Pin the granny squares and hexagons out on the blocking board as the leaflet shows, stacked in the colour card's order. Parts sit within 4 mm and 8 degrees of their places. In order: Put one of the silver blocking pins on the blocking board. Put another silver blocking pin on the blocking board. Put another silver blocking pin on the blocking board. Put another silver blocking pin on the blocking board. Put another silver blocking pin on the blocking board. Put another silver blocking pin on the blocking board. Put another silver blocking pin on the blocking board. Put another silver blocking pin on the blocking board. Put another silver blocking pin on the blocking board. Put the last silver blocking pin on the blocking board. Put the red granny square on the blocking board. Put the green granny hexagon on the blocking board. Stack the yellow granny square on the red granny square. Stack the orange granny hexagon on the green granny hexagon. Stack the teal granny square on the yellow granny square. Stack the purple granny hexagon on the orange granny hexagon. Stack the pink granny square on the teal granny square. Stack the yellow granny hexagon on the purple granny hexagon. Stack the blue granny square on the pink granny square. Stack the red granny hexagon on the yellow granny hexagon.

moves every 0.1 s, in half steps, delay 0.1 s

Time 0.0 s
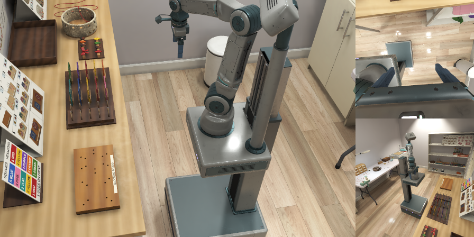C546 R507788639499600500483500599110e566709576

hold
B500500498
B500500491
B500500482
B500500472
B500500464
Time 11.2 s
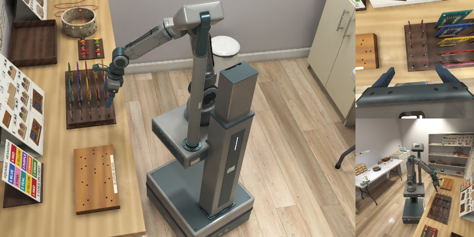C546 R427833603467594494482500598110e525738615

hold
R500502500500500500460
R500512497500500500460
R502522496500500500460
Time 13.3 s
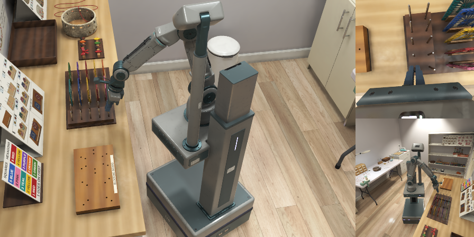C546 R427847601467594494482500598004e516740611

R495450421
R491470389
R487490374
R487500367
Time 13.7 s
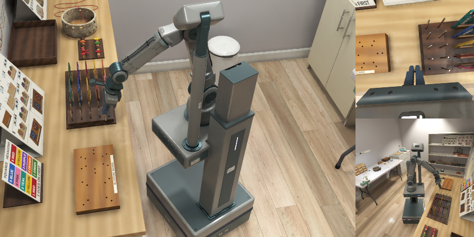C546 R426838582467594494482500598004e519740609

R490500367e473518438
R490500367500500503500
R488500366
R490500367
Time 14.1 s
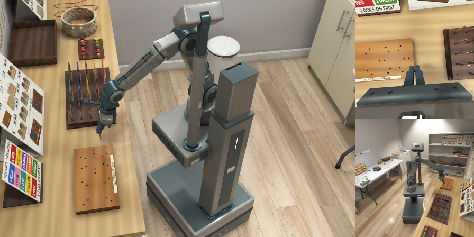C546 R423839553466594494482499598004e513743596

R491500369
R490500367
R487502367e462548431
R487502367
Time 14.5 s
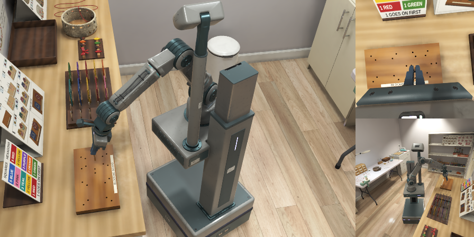C546 R421838523466594494482499598004e506751580

R488500368
R491500369e461574429
R490502377e456582435
R491512412e465570451
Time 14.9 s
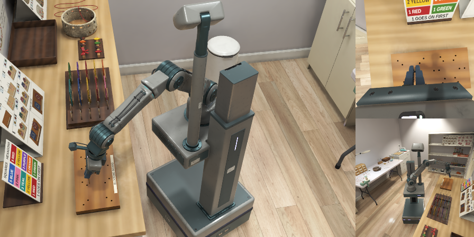C546 R419839495467594495482499598004e498766564

R495518446e477548473
R497512477
hold
hold
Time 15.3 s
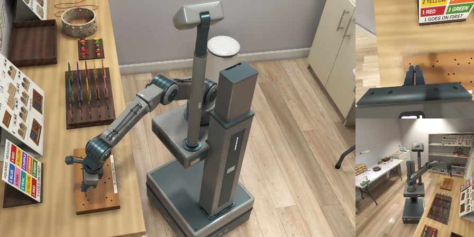C546 R418842484466594494482500598004e492777556

hold
R504506499
R509514498
R507516500
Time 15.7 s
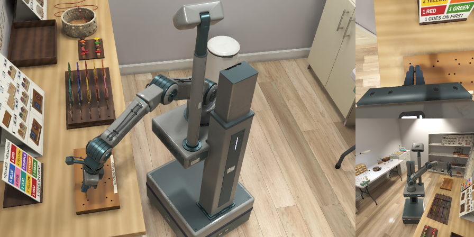C546 R418843484466594494482500598004e492777557

R503516500
R500522500
R500528500
R501528502
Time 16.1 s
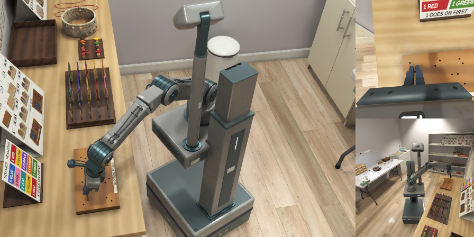C546 R419847484466594494482500598004e493777556

R500522500
R500512500
hold
hold
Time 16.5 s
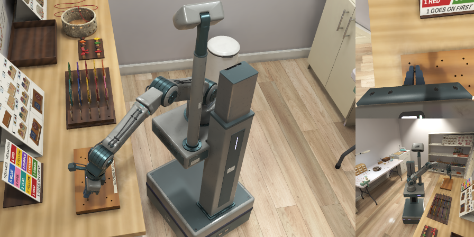C546 R419851484466594494482500598004e492778555

hold
R501498502500500500514
hold
hold
R500500500
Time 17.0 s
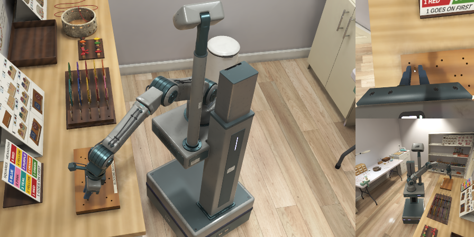C546 R419851484466594494482500598018e492778556

R500486500
R500462500
R500446523
R498450564
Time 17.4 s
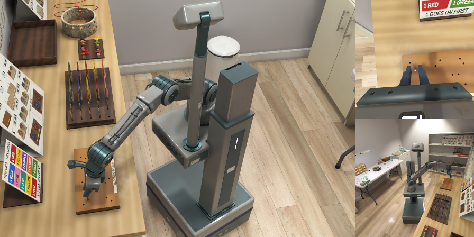C546 R419846485466594494482500598018e493777556

R499464601
R499484621
R499496628
R498500632
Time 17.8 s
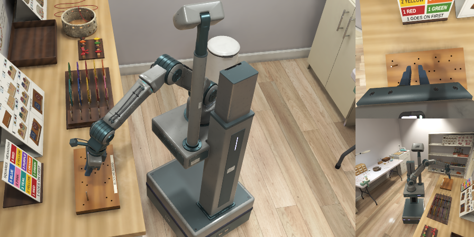C546 R418840507466594494482500598018e496763569

R498500632
R499500631
R499500631
R499500631
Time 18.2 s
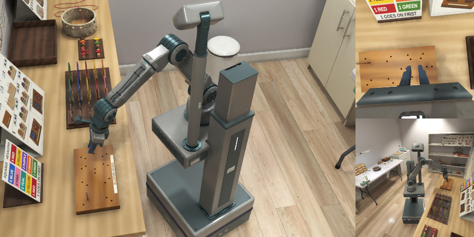C546 R418840536466594494482500598018e501751586

R499500631
R499498631
R498498630
R498500630
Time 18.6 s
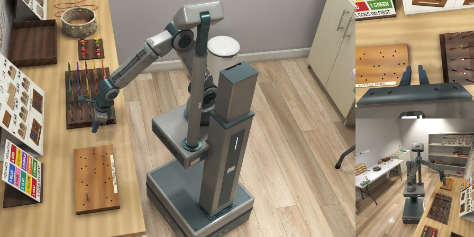C546 R417840564466594494482500598018e507744601

R498500630
R498500627
R499506604
R499518568
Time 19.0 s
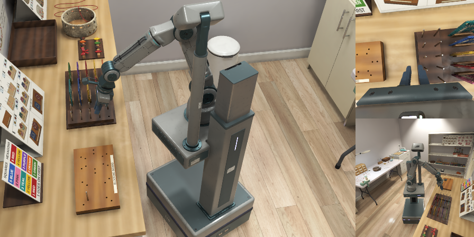C546 R417840592466594494482500598018e511741611

R499520536
hold
R501502502500500500500
hold
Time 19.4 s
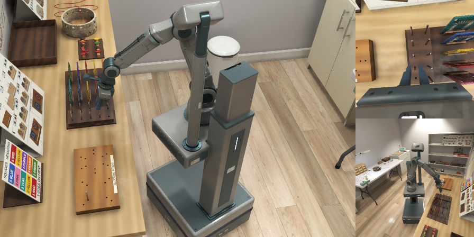C546 R417843599466594494482500598018e510741614

R500500500
R500506500
R500516500
R500528500
R502534499
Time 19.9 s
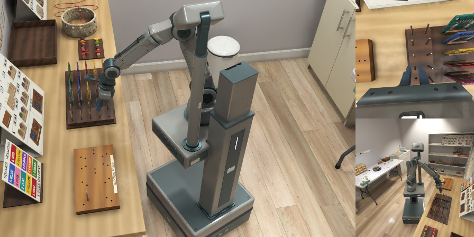C546 R417845599466594494482500598018e509742614

R502530499e484506489
R500516500
R500506500500500500482
hold
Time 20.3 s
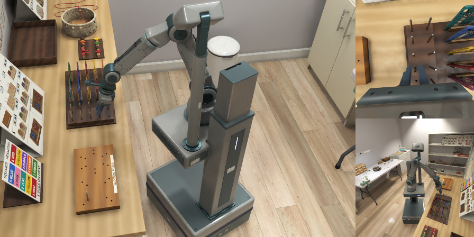C546 R417851598466594494482500598018e506743612

hold
hold
R500486500
R500462500
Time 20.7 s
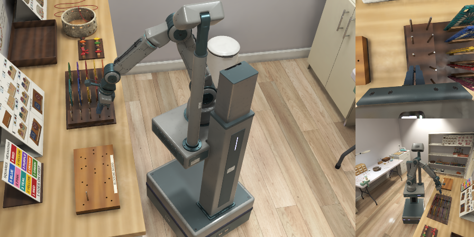C546 R417851599466594494482500598004e506743612

R503444480
R511444444
R517460410
R520482387
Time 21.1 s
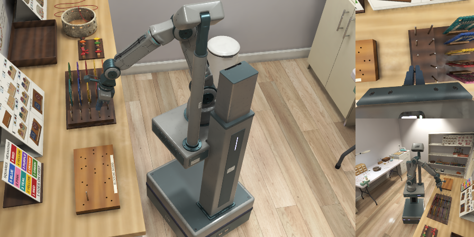C546 R418841593466594494482500598004e512741612

R523498375
R522504370
R523504372
R523502372
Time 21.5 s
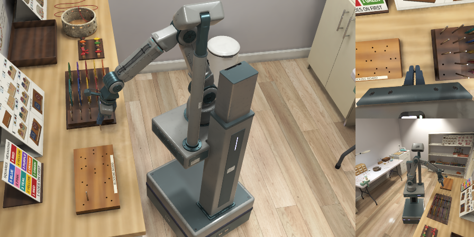C546 R422839567466594494482500598004e512742605

R523502372
R521502371
R522504373e486526432
R523504372
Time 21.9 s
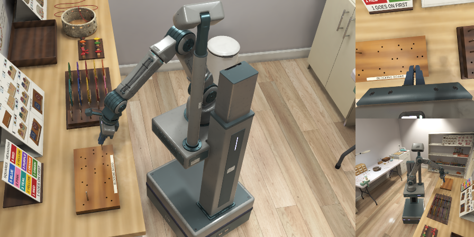C546 R427840539466594494482500598004e508746593

R523502372
R522502373
R523502375
R524504376e475552434
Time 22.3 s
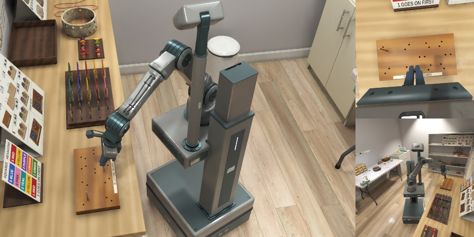C546 R432840511467594494482500598004e505753577

R518508398e470550447
R509518433e473538465
R506518465e482522483
R502510489e492510496
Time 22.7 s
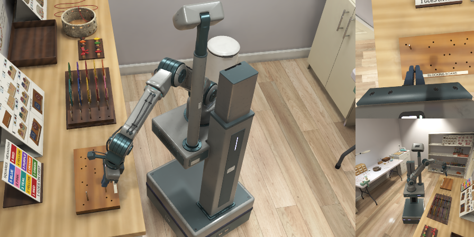C546 R437843489467594494482500598004e500764566

Re498502501
hold
hold
R500506500
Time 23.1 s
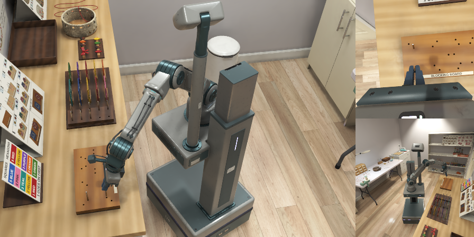C546 R437844488467594494482500598004e498765565

R500514500
R500522500
R500528500
R501526502
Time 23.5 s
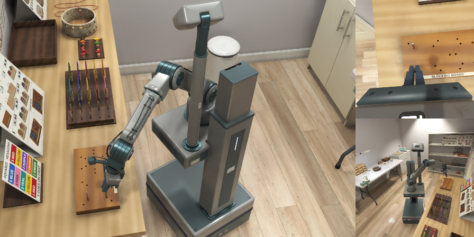C546 R437847488467594494482500598004e498766564

R501522502
R500512500
hold
hold
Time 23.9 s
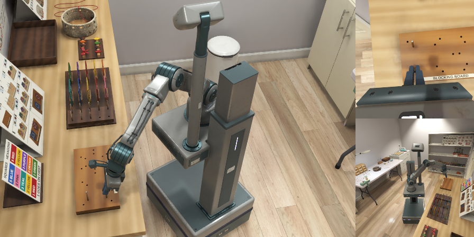C546 R437851488467594494482500598004e498767563

hold
R501500502500500500514
hold
R500498500
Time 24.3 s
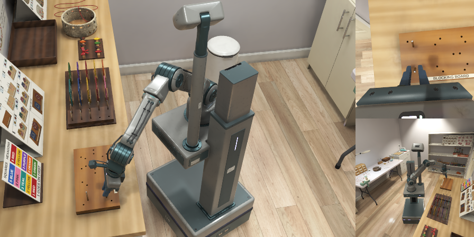C546 R437851488467594494482500598018e498767563

hold
R500486500
R500462500
R494448522
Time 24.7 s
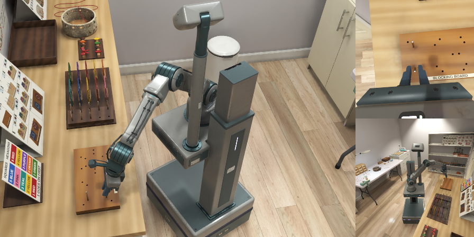C546 R437849488467594494482500598018e498766564

R483450560
R474464595
R470484616
R469498624
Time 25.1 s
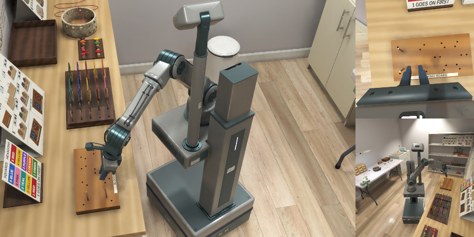C546 R432840502466594493482500598018e499759573

R467500625
R467498625
R467498625
R465500627
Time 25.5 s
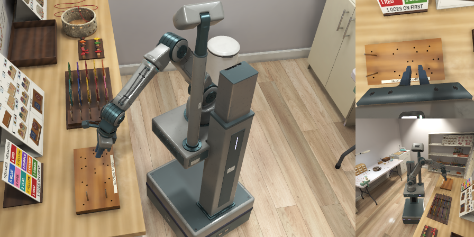C546 R425840530466594493482500598018e501750589

R464500625
R466500624
R467500625
R467500625
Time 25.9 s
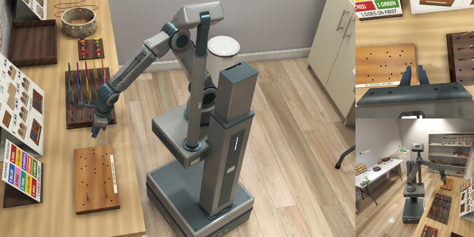C546 R417840557466594493482500598018e503746602

R466500624
R467500623
R466500621
R472506599
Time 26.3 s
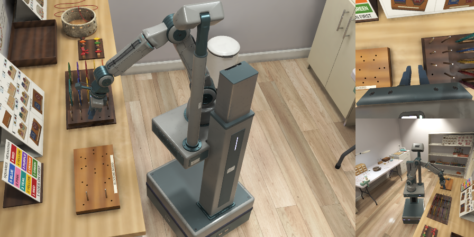C546 R410840584466594494482500598018e504744612

R482518566
R493520533
R497510512
hold
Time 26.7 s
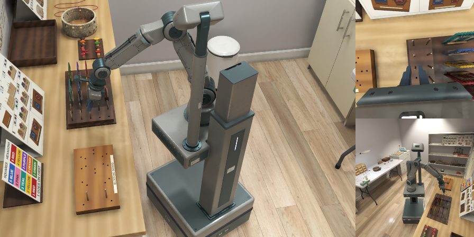C546 R406843597466594494482500598018e501745617

hold
hold
R502510499
R502522499
R500532500
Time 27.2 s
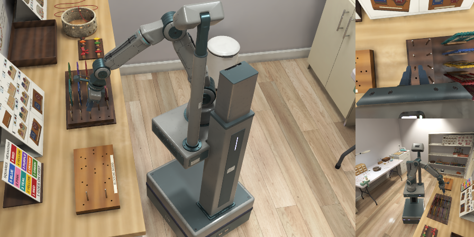C546 R406844597466594494482500598018e501745617

R500534500
R501526502
R500510500500500500482
R500502500
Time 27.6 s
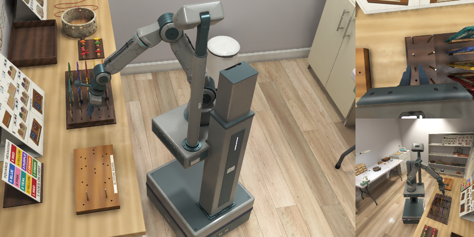C546 R406851597466594494482500598018e497746617

hold
hold
R500496500
R500476500
R501452494
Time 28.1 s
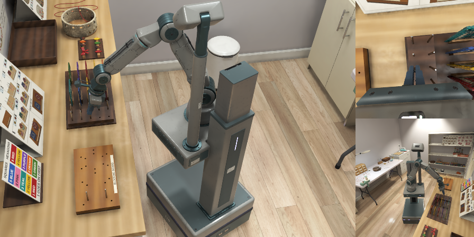C546 R406850597466594494482500598004e497746617

R505442466
R507450430
R508470398
R511492382
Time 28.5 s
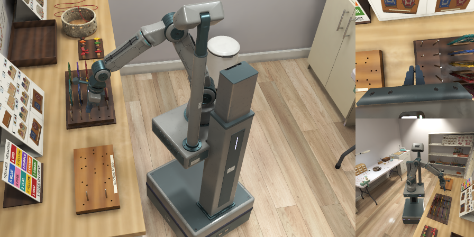C546 R407839586466594494482500598004e502744615

R511504376
R512504373
R513502375
R510502374e483522438
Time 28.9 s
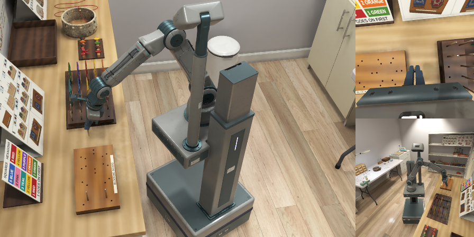C546 R410839559467594494482500598004e499747605

R510504374
R512504373
R511502376
R511502376
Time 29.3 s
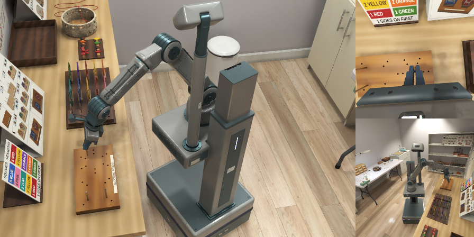C546 R413840532467594494482500598004e495753591

R511504379
R511506386
R508514418
R505520454
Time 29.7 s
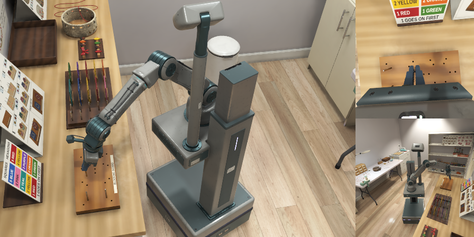C546 R415841506467594494482500598004e491762576

R501514482
hold
R500500500
hold
hold
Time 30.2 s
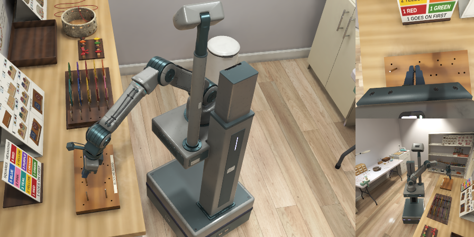C546 R415844502467594494482500598004e490766571

R500506500
R500514500
R500522500
R501526502
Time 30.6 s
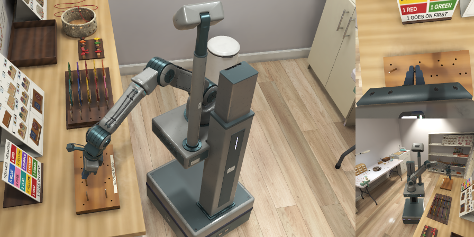C546 R415846502467594494482500598004e489767571

R501526502
R500522500
R500512500
hold
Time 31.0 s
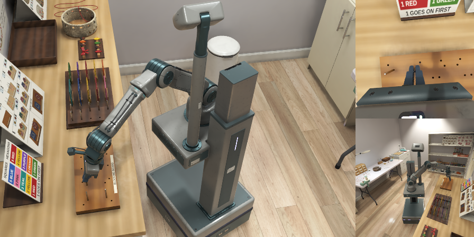C546 R415851502467594494482500598004e488768570

hold
R501500502500500500514
hold
hold
hold
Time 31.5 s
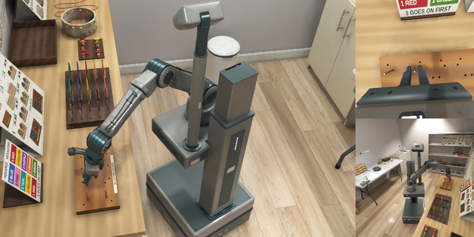C546 R415851502467594494482500598018e488768570

R500494500
R500474500
R499454506
R493448538
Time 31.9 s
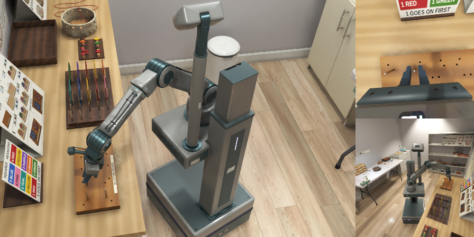C546 R415849502467594494482500598018e489767570

R484454572
R477472603
R475490617
R476500624
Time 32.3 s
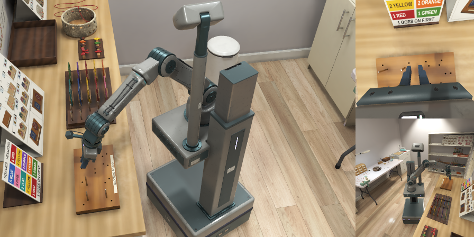C546 R412840516466594493482500598018e491760580

R476500624
R477500623
R477500623
R476500624
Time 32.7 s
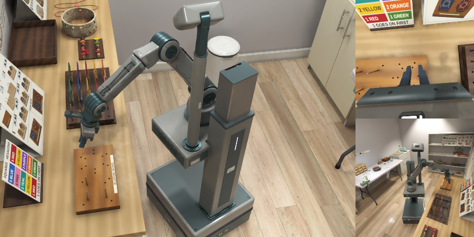C546 R407840543466594493482500598018e493752595

R475500622
R475500622
R476500621
R475500619
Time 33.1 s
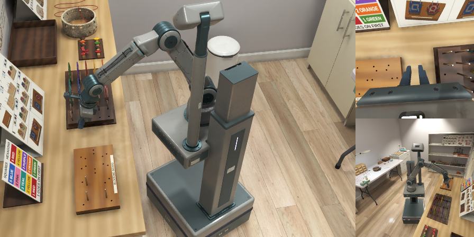C546 R401840570466594494482500598018e494749607

R478500610
R485512579
R492520546
R495516519
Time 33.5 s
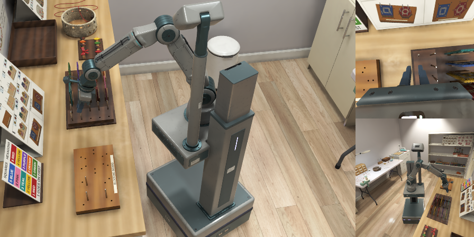C546 R397841593466594494482500598018e494748616

R498504507
hold
hold
R502512499
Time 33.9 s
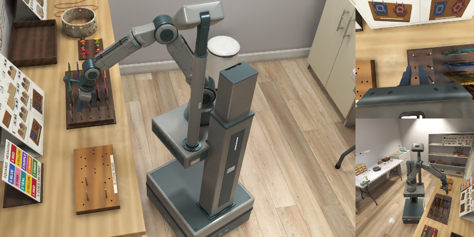C546 R396843595466594494482500598018e493749617

R502524499
R500532500
R500534500
R500524500
